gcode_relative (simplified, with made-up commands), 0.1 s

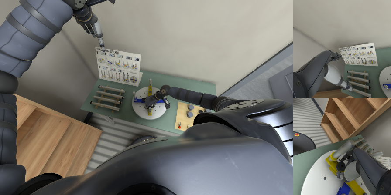R 383 -150 85, 0 0 -100, 10 100 0, 21, tips 13 22 125, 17 72 125, 6 45 69, -10 41 62, -22 40 56. L 603 24 540, 0 0 -100, -100 0 0, 96, tips 15 12 123, 21 -106 124, 4 -106 125, -13 -107 122, -28 -104 102. Base. Head -20 62. Camera 111 -22 820, 44 -16 -88, -34 -94 0

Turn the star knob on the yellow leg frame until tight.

T1 G91 G1 X0.0 Y0.0 Z0.0 A0.0 B0.0 C0.0 S13.1
T1 M100 (thumb) -4.4 3.4 0.0
T1 M100 (index) 4.8 -4.2 0.0
